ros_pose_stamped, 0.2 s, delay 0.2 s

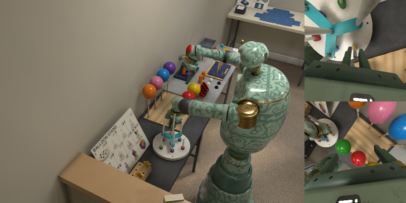R 469 -245 345, 28 24 -93, 66 -75 0, 109. L 461 7 99, 10 13 -99, 78 -62 0, 22. Base. Camera 161 1460 1497, 23 -75 -62, -95 -32 4
right_pose: {position: {x: 0.4686, y: -0.2448, z: 0.3448}, orientation: {x: -0.918, y: -0.348, z: -0.176, w: 0.065}}
right_gripper: {position: 0.1091}
left_pose: {position: {x: 0.4614, y: 0.0069, z: 0.0987}, orientation: {x: -0.898, y: -0.433, z: -0.075, w: 0.034}}
left_gripper: {position: 0.0217}
base: {forward: 0.0000, left: 0.0000, turn_left: 0.000}

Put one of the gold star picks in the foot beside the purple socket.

right_pose: {position: {x: 0.4685, y: -0.2447, z: 0.3448}, orientation: {x: -0.918, y: -0.348, z: -0.176, w: 0.065}}
left_pose: {position: {x: 0.4582, y: 0.0023, z: 0.1349}, orientation: {x: -0.898, y: -0.432, z: -0.075, w: 0.034}}
base: {forward: -0.0002, left: 0.0001, turn_left: 0.000}
